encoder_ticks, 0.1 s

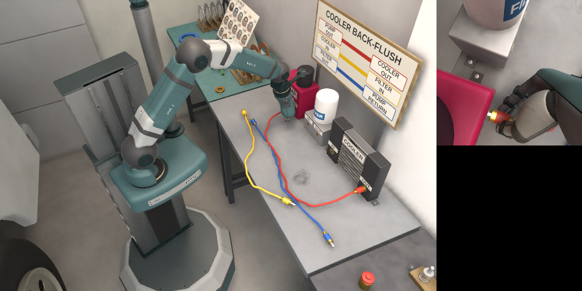R joints -83 37 89 43 121, 113 615 808, -46 51 -73, 64 -37 -67, 11, tips 12 31 124, 22 57 126, 4 58 126. Torso joints 482. Base. Camera 832 -183 1696, -60 37 -71, 60 79 -10
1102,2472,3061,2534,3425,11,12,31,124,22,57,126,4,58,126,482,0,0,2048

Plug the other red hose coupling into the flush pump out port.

1103,2479,3050,2534,3428,0,20,73,103,19,29,111,5,43,118,482,0,0,2048
